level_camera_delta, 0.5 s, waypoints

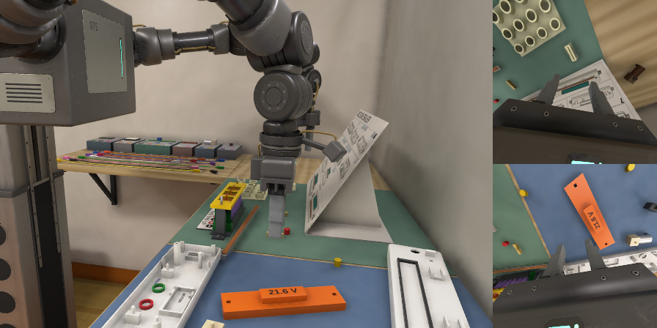R 57 225 533, 0 100 0, -19 0 -98, 38. L 180 195 1084, 0 100 0, 78 0 62, 55. Camera 337, 1 23 97, 100 -3 0

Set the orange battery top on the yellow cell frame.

R522554446499459500500 L500500500
